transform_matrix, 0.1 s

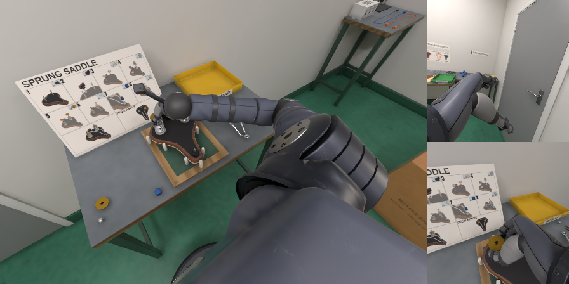R 563 -284 939, 47 34 -81, 60 -80 1, 23, tips 16 20 124, 14 71 126, 7 44 67, -10 41 60, -22 40 54. L 503 359 1205, 86 7 -50, -17 -89 -42, 96, tips 15 12 123, 21 -106 124, 4 -106 125, -13 -107 122, -28 -104 102. Base. Head -50 53. Camera 98 -57 1417, 38 -46 -80, -77 -64 0
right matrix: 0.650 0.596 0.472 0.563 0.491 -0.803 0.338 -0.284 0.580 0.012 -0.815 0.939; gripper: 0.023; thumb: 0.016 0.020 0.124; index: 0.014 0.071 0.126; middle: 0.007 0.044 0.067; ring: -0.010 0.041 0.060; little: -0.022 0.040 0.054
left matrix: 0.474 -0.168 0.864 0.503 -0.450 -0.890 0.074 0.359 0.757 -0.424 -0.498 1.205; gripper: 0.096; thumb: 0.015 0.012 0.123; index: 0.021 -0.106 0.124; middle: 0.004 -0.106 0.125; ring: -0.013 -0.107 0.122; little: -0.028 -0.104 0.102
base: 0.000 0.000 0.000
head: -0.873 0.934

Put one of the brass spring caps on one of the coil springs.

right matrix: 0.647 0.596 0.476 0.563 0.495 -0.803 0.332 -0.283 0.580 0.021 -0.814 0.928; gripper: 0.008; thumb: 0.016 0.026 0.124; index: 0.015 0.065 0.125; ring: -0.011 0.041 0.059; little: -0.021 0.040 0.055
left matrix: 0.474 -0.167 0.864 0.503 -0.450 -0.890 0.074 0.359 0.757 -0.424 -0.497 1.205
head: -0.871 0.934
